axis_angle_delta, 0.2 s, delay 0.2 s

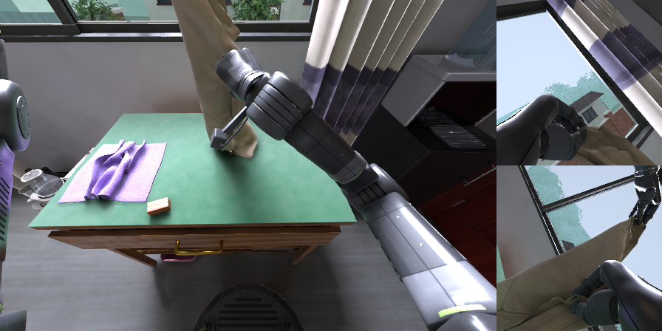R 586 34 444, 79 0 -61, 48 61 63, 0, tips 16 41 125, 22 51 126, 8 52 126, -12 47 122, -28 49 110. L 693 160 732, 67 -44 -60, -50 33 -80, 0, tips 19 -52 120, 22 -63 127, 4 -54 125, -13 -50 122, -27 -52 109. Base. Head 0 39. Camera 171 1 632, 65 0 -76, 0 -100 0

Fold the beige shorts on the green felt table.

right position: -0.3 -2.4 5.3; rotation: 0.83 0.55 -0.10 12.9; thumb: 0.6 4.7 -2.9; index: -0.5 -2.8 -1.5; middle: -0.3 -1.4 -0.8; ring: 0.0 0.0 0.0; little: 0.0 0.0 0.0
left position: 0.6 4.9 -3.6; rotation: 0.56 0.83 0.00 5.5; thumb: 0.2 -2.9 -2.0; index: -0.4 3.0 -1.4; middle: 0.0 1.0 -0.6; ring: 0.0 -0.1 0.0; little: 0.0 0.0 0.0
base: 0.0 0.0 0.0
